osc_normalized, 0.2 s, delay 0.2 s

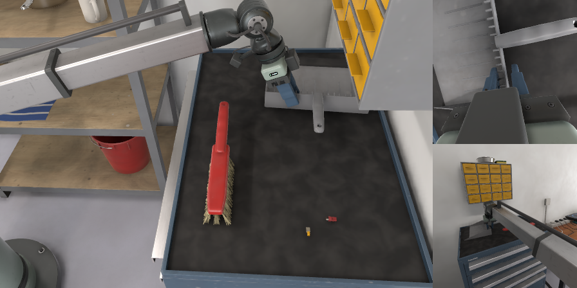R 702 908 41, 32 27 -91, 64 -77 0, 27. Camera 1136 344 644, -54 41 -74, 65 76 -6

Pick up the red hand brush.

[0.002, 0.000, -0.003, 0.000, 0.000, 0.000, 1.00]
